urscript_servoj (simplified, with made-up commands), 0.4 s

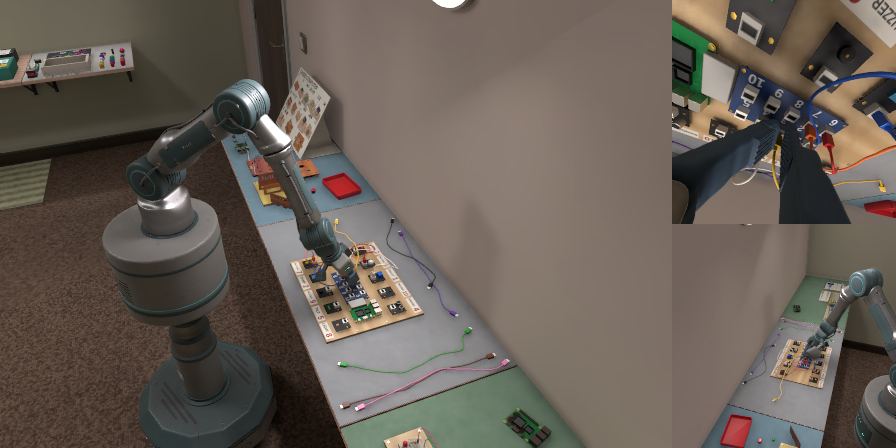R joints 66 47 110 72 25 -124, 351 -472 42, 46 -4 -89, 14 99 3, 8. Torso joints 221. Base. Camera -439 -1294 1063, 54 60 -58, 73 -68 -3
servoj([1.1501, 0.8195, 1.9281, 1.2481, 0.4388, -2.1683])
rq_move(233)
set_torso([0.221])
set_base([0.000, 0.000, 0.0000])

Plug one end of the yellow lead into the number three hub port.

servoj([1.1479, 0.8245, 1.9280, 1.2512, 0.4338, -2.1695])
rq_move(235)
